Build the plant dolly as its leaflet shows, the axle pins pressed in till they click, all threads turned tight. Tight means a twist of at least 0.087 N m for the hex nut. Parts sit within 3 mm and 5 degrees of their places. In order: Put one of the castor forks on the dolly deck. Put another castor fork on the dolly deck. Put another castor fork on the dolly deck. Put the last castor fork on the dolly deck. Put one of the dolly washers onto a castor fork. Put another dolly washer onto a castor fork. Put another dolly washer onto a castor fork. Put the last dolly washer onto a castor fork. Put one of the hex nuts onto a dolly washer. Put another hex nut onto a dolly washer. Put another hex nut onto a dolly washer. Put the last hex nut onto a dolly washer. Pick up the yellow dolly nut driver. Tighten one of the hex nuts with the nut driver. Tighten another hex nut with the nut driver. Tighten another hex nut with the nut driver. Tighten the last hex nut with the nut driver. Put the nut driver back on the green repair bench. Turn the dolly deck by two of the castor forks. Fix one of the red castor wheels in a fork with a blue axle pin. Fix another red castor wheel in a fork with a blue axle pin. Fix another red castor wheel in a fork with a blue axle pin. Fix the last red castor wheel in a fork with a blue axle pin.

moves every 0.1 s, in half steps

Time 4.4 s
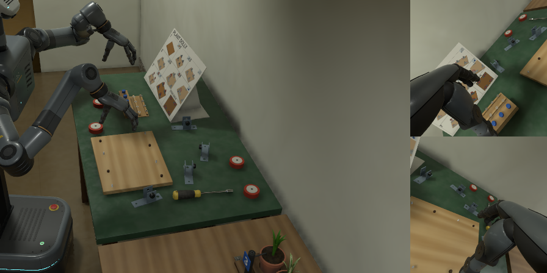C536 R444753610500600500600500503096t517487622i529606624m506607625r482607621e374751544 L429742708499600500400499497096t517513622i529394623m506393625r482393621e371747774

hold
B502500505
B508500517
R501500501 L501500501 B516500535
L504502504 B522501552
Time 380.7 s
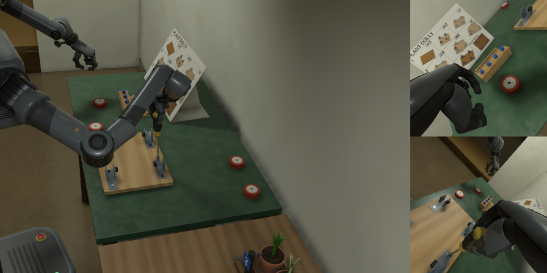C536 R478749616499600501447499584024t520527626i525567626m506568622r486543556e442723530 L388773739500600500400500497008t517471607i525436609m506456575r487460567e288683715

R497498497500498500500
hold
hold
R500508503
R497516503500508500500
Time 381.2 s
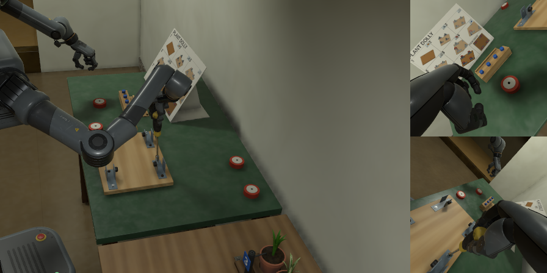C536 R478750616499600501446499584024t520527626i525567626m506568622r486543556e442723530 L387773738500600500400500497008t517471607i525436609m506456575r487460567e288683715

R493512504500550500500
R491510503500594500500
R491510506500612500500
R491510508500612500500e461516449
R494510511500610500500e472536480
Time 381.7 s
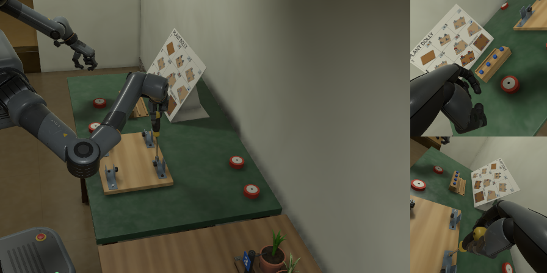C536 R476750618501600501519499598024t520527626i525567626m506568621r486543556e434724517 L387773738500600500400500497008t517471607i525436609m506456575r487460567e288683715

R497510514501610501500e489538508
R500510514500612500500
R503510514500618500500
R507508513500622500500e535526584
R508506511500622500500e539522605
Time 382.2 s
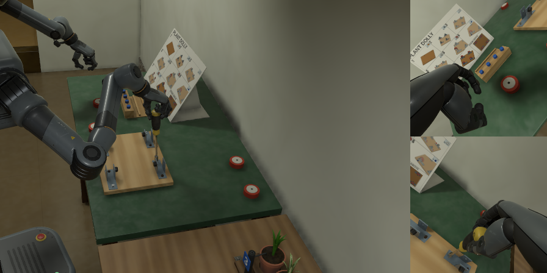C536 R476750621501600501591499542024t520527626i525567626m506568621r486543556e437732528 L387773738500600500400500497008t517471607i525436609m506456575r487460567e288683715

R508498509499590499500
R501492504499542499500
R497488497500480500500
R493492490499422501500
R490496484499388501500e464482401
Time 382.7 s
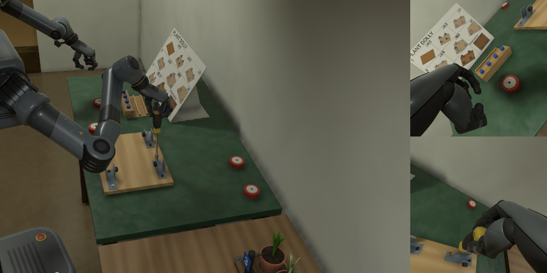C536 R477749622501600500600499508024t520527626i525567626m506568622r486543556e439732533 L387773739500600500400500497008t517471607i525436609m506456575r487460567e288683715

R493498484500380500500
R496498487501380499500
R500498489503384500500
R503496489503386500500
R506494489503386500500e520492523
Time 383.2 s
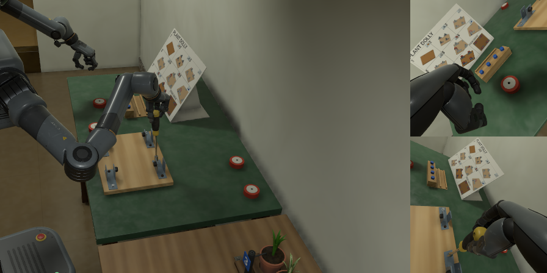C536 R476749618500600500540500591024t520527626i525567626m506568622r486543556e433725517 L387773738500600500400500497008t517471607i525436609m506456575r487460567e288683715

R510496490501384501500
R510500493501380501500
R507502496501400501500
R503510500501446501500
R497512500500508500500
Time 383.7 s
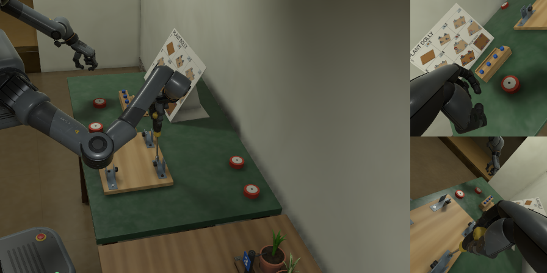C536 R478750617499600501446498584024t520527626i525567626m506568622r486543556e441725531 L387773739500600500400500497008t517471607i525436609m506456575r487460567e288683715

R492510500500568500500
R491510503500604500500
R493510507500612500500
R494510511500612500500e468504456
R494510514501610501500e480516483
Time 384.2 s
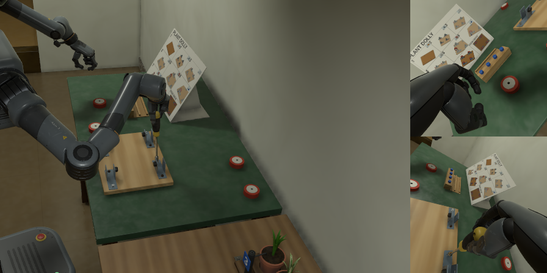C536 R476750618501600500527499596024t520527626i525567626m506568621r486543556e433725517 L387773738500600500400500497008t517471607i525436609m506456575r487460567e288683715

R496510516501610501500e497526511
R500510514500614500500e514534543
R504510513500620500500e529530572
R507508513500622500500e538522592
R508502511500614500500e536520605
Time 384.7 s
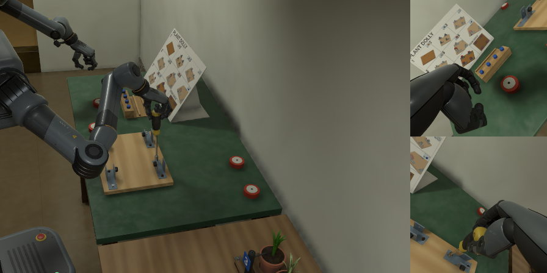C536 R477750621501600501597499523024t520527626i525567626m506568621r486543556e438732530 L387773738500600500400500497008t517471607i525436609m506456575r487460567e288683715

R506496509499572499500
R500490503499518499500
R496488493500456500500
R490494487501406501500e471484408
R490498484500384500500e461482401
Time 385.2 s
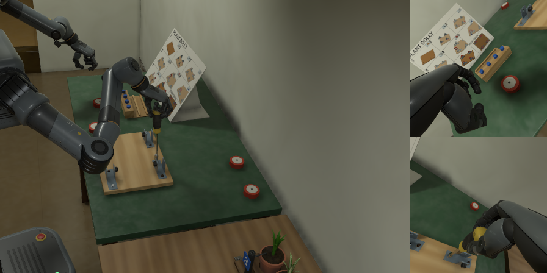C536 R477749622501600500599499515024t520527626i525567626m506568622r486543556e438732530 L387773739500600500400500497008t517471607i525436609m506456575r487460567e288683715

R494498486500380500500
R500496489500382500500
R501496490503384500500
R503496489503386500500e506486500
R506496489501384501500
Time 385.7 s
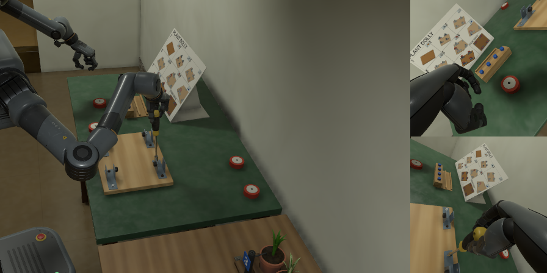C536 R476749618500600500522500597024t520527626i525567626m506568622r486543556e433725517 L387773738500600500400500497008t517471607i525436609m506456575r487460567e288683715

R509498492501382501500
R511500494503384503500
R507506499503420503500
R500512500
R494512500499532499500
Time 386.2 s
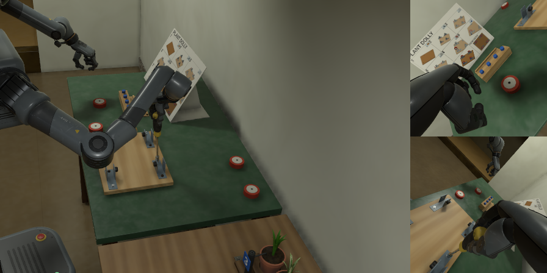C536 R478750617499600501447498585024t520527626i525567626m506568622r486543556e441725531 L388773739500600500400500497008t517471607i525436609m506456575r487460567e288683715

R490510501499588499500
R490510504500612500500
R491510508501612501500e461502440
R496510513501610501500e473510467
R497510514501610501500e487520496
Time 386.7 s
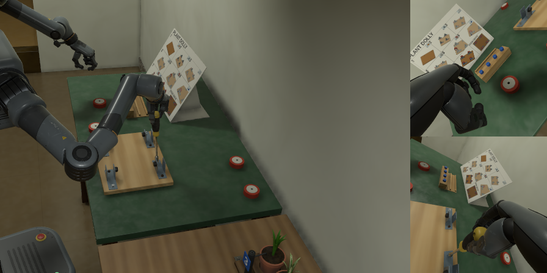C536 R476750618501600501525499597024t520527626i525567626m506568621r486543556e433725516 L387773738500600500400500497008t517471607i525436609m506456575r487460567e288683715

R500510514500612500500
R503510514500618500500
R506510514500620500500e535528581
R507506513500622500500e539524602
R507500510500600500500e530518596
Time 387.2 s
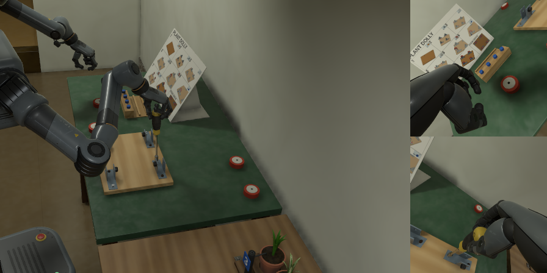C536 R477750621501600500597499525024t520527626i525567626m506568621r486543556e439732532 L387773738500600500400500497008t517471607i525436609m506456575r487460567e288683715

R503494506500552500500
R499490499500494500500
R494490491500434500500
R490494487500394500500e467484404
R492498486500380500500
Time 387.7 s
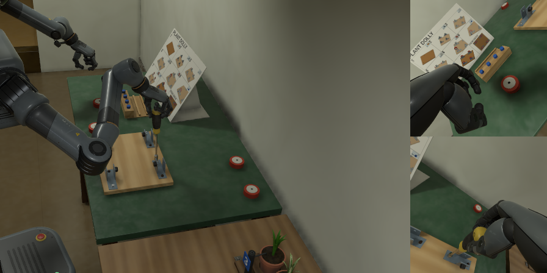C536 R476749621501600500594500534024t520527626i525567626m506568622r486543556e437731528 L387773738500600500400500497008t517471607i525436609m506456575r487460567e288683715

R496498487500380500500
R500496489503382500500
R503496489503386500500
R506496489501386501500e514492514
R509496489501386501500
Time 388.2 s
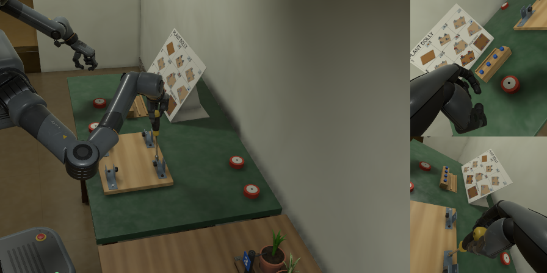C536 R476749617500600500513500599024t520527626i525567626m506568622r486543556e434725518 L387773738500600500400500497008t517471607i525436609m506456575r487460567e288683715

R510498493501382501500
R509500497501394501500
R503498500501438501500
R500498500501480501500
hold
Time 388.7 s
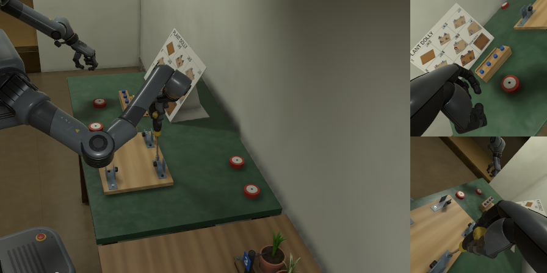C536 R478750617499600501446499584024t520527626i525567626m506568622r486543556e442724531 L387773739500600500400500497008t517471607i525436609m506456575r487460567e288683715

hold
hold
R500508500
R500516500500508500500
R496512501500550500500
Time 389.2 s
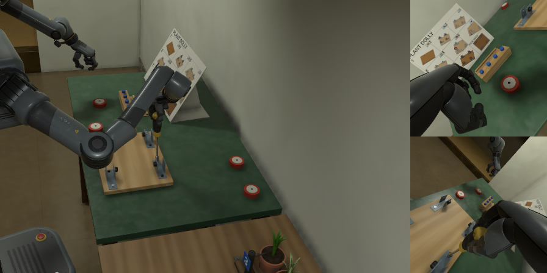C536 R478750616499600502448498585024t520527626i525567626m506568621r486543556e441725530 L387773738500600500400500497008t517471607i525436609m506456575r487460567e288683715

R491510503497594500500
R490510504499610501500
R491510508500612500500e464500446
R496510513500610500500e476510473
R497510514500610500500e492520500
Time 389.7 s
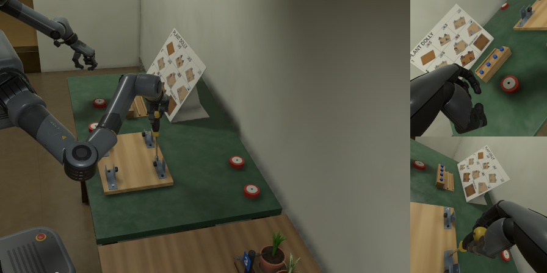C536 R476750618500600500539499592024t520527626i525567626m506568621r486543556e433725516 L387773738500600500400500497008t517471607i525436609m506456575r487460567e288683715

R500510514500612500500
R504510513500616500500
R508508511500620500500
R508506511500622500500
R506498509499592499500
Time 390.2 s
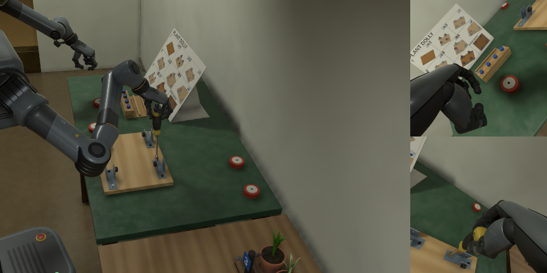C536 R477750621501600501600499510024t520527626i525567626m506568621r486543556e439733534 L387773738500600500400500497008t517471607i525436609m506456575r487460567e288683715

R501492504499542499500
R497488497500480500500
R493490490500422500500
R492496486500390500500
R492498486500380500500
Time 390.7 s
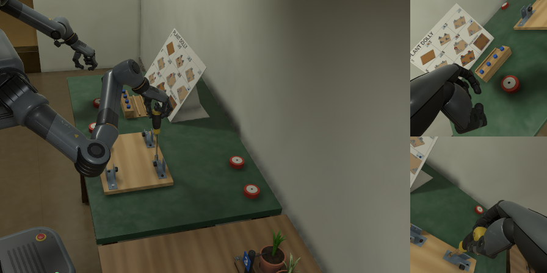C536 R476749621501600500592499538024t520527626i525567626m506568622r486543556e436731527 L387773738500600500400500497008t517471607i525436609m506456575r487460567e288683715

R496498487500380500500
R499498490500382500500
R504496490501386501500
R506496489504390501500
R507496490503388500500
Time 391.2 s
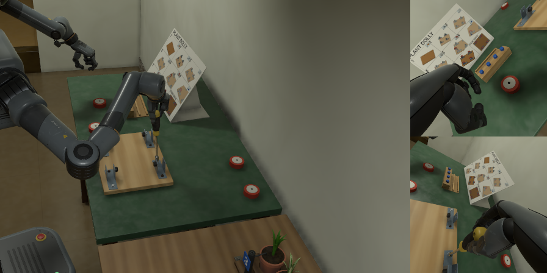C536 R476749617500600500511500599024t520527626i525567626m506568622r486543556e434724518 L387773738500600500400500497008t517471607i525436609m506456575r487460567e288683715

R509498492501384501500
R509502497501398501500
R504508501501442501500
R499512501500500500500
R492510500500562500500
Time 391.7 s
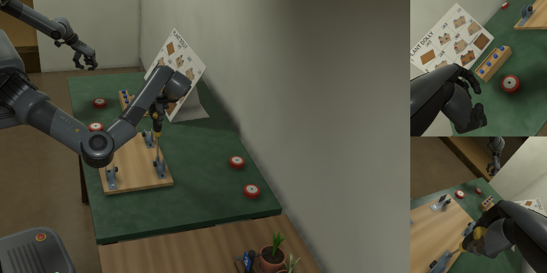C536 R478750617499600501450499586024t520527626i525567626m506568622r486543556e441724530 L387773739500600500400500497008t517471607i525436609m506456575r487460567e288683715

R490510501500604500500
R491510506500614500500e457502430
R494510511501612501500e466504455
R497510514501610501500e480510480
R497510514500610500500e496522507
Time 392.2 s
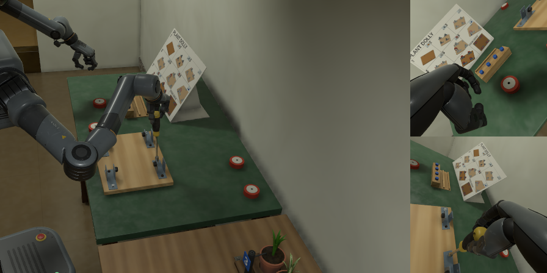C536 R476750618500600501535499594024t520527626i525567626m506568621r486543556e432725516 L387773738500600500400500497008t517471607i525436609m506456575r487460567e288683715

R498510513500614500500
R504510513500620500500
R508508514500622500500
R510504513500616500500
R506496509500576500500
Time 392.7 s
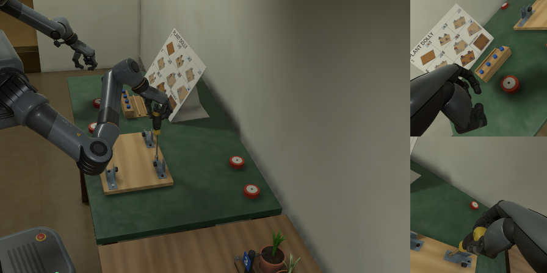C536 R477750622501600500600499504024t520527626i525567626m506568621r486543556e439734536 L387773738500600500400500497008t517471607i525436609m506456575r487460567e288683715

R500490503499524499500
R494490494499462499500
R492492489500410500500
R492496486501386501500
R494498486501380501500
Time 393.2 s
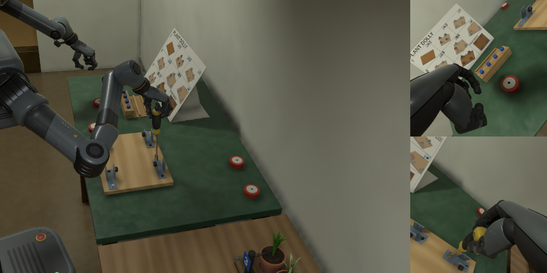C536 R476749620501600499590500544024t520527626i525567626m506568622r486543556e436730525 L387773738500600500400500497008t517471607i525436609m506456575r487460567e288683715

R497498489503380500500
R499496490503384500500
R503496489503388500500
R506496489503390500500
R509498492501388501500
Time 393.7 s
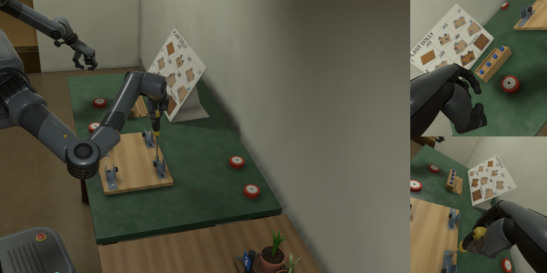C536 R476749617500600500505500600024t520527626i525567626m506568622r486543556e435724518 L387773738500600500400500497008t517471607i525436609m506456575r487460567e288683715

R510498493501382501500
R506504497501410501500
R501512501501458501500
R496512501500520500500
R490508501497578500500
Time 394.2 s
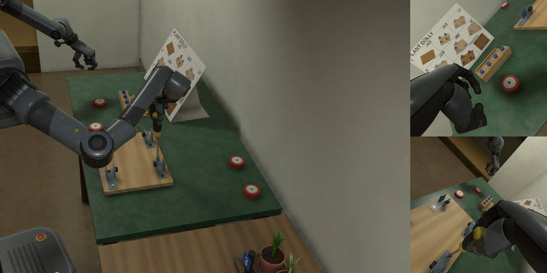C536 R478750617500600501453499588024t520527626i525567626m506568622r486543556e441724529 L387773739500600500400500497008t517471607i525436609m506456575r487460567e288683715

R490510504499608501500
R493510507501614501500e458502435
R494510511503612500500e469506460
R497510514500610500500e486514489
R497510514500612500500
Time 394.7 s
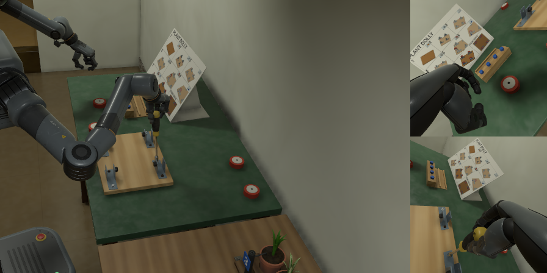C536 R476750619501600500549499587024t520527626i525567626m506568621r486543556e433725516 L387773738500600500400500497008t517471607i525436609m506456575r487460567e288683715

R503510514500616500500
R506508514500620500500
R507506513501622499500
R507502510501606499500
R504494507500562500500
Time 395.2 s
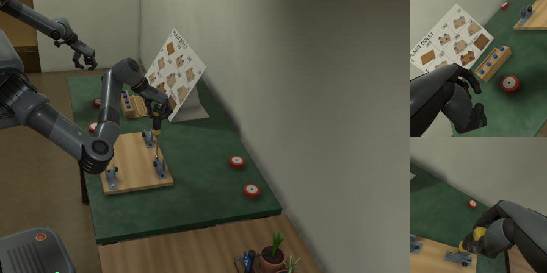C536 R477750622501600500600499500024t520527626i525567626m506568621r486543556e440733536 L387773738500600500400500497008t517471607i525436609m506456575r487460567e288683715

R500488500499506499500
R496488493500444500500
R490496487499400501500
R492498486500384500500
R494498489503382500500
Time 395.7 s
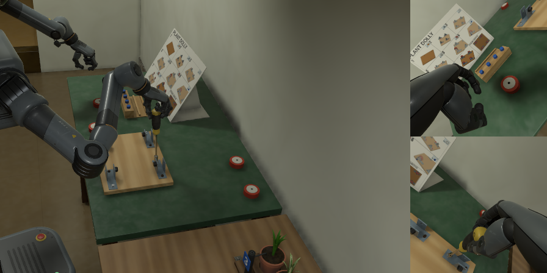C536 R476749621501600499591500541024t520527626i525567626m506568622r486543556e436729523 L387773738500600500400500497008t517471607i525436609m506456575r487460567e288683715

R497496489501386501500
R500496489501390501500
R504496490503390500500
R507496490503390500500
R509498492501388501500
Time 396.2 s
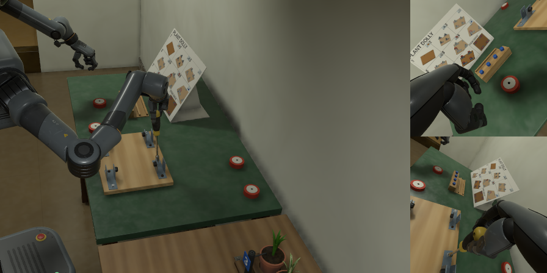C536 R477749617500600500500500600024t520527626i525567626m506568622r486543556e435723519 L387773738500600500400500497008t517471607i525436609m506456575r487460567e288683715

R509500494501386501500
R504500499501418501500
R501498501501466501500
hold
R497496497
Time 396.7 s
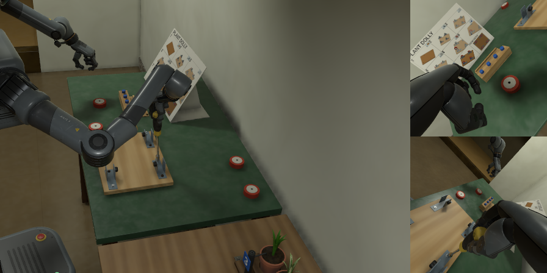C536 R478749616499600501446499584024t520527626i525567626m506568622r486543556e442723530 L387773738500600500400500497008t517471607i525436609m506456575r487460567e288683715

hold
hold
R500512500
R497520500500504500500
R494514500500528500500
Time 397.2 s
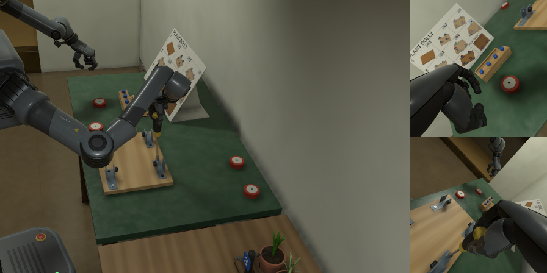C536 R478750616499600502447498585024t520527626i525567626m506568621r486543556e441724530 L387773738500600500400500497008t517471607i525436609m506456575r487460567e288683715

R494512500499552501500
R496512501499564501500
R496512504500566500500
R497512506500568500500
R497512506500568503500
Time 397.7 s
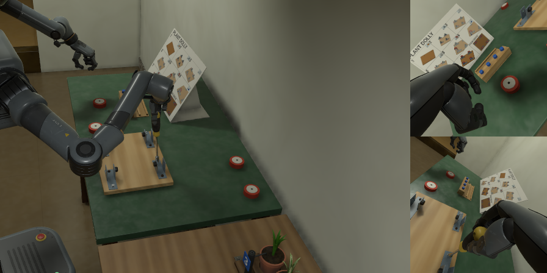C536 R476750617501600501493499600024t520527626i525567626m506568621r486543556e435723518 L387773738500600500400500497008t517471607i525436609m506456575r487460567e288683715

R497514506500568503500
R499514507500568500500e486510486
R499512507500566500500e490518496
R500514508500566500500
R503514509499568501500
